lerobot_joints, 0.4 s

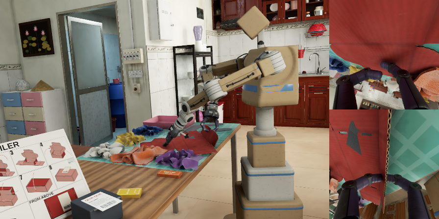R joints 83 16 -113 114 -51 -31 -14, 324 -55 843, 21 30 -93, -94 -18 -28, 0, tips 0 -10 130, 0 6 130. L joints 70 8 -106 57 -24 -22 43, 588 68 816, 60 -27 -76, 4 95 -31, 0, tips 0 -1 145, 0 -12 108. Torso joints 537. Base. Camera 390 1699 1287, 11 -98 -16, -99 -10 -7
{"right_j1.pos": 82.9, "right_j2.pos": 15.6, "right_j3.pos": -112.8, "right_j4.pos": 113.7, "right_j5.pos": -51.0, "right_j6.pos": -30.5, "right_j7.pos": -14.1, "right_grip.pos": 0, "right_thumb_x.pos": 0.0, "right_thumb_y.pos": -10.4, "right_thumb_z.pos": 129.7, "right_index_x.pos": 0.0, "right_index_y.pos": 5.6, "right_index_z.pos": 130.2, "left_j1.pos": 70.3, "left_j2.pos": 8.1, "left_j3.pos": -106.0, "left_j4.pos": 57.0, "left_j5.pos": -23.8, "left_j6.pos": -22.3, "left_j7.pos": 43.4, "left_grip.pos": 0, "left_thumb_x.pos": 0.0, "left_thumb_y.pos": -1.3, "left_thumb_z.pos": 145.5, "left_index_x.pos": 0.0, "left_index_y.pos": -11.7, "left_index_z.pos": 108.4, "t1.pos": 537.1, "forward.pos": 0.0, "left.pos": 0.0, "turn_left.pos": 0.0}

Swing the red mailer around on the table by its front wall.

{"right_j1.pos": 81.7, "right_j2.pos": 10.9, "right_j3.pos": -112.7, "right_j4.pos": 118.2, "right_j5.pos": -58.4, "right_j6.pos": -37.4, "right_j7.pos": 4.3, "right_grip.pos": 0, "right_thumb_x.pos": 0.0, "right_thumb_y.pos": -3.6, "right_thumb_z.pos": 125.8, "right_index_x.pos": 0.0, "right_index_y.pos": -2.5, "right_index_z.pos": 124.8, "left_j1.pos": 70.0, "left_j2.pos": 4.6, "left_j3.pos": -107.2, "left_j4.pos": 53.5, "left_j5.pos": -22.8, "left_j6.pos": -16.4, "left_j7.pos": 38.3, "left_grip.pos": 1, "left_thumb_x.pos": 0.0, "left_thumb_y.pos": 6.2, "left_thumb_z.pos": 149.5, "left_index_x.pos": 0.0, "left_index_y.pos": -11.7, "left_index_z.pos": 108.4, "t1.pos": 536.8, "forward.pos": 0.1, "left.pos": -0.1, "turn_left.pos": 0.0}
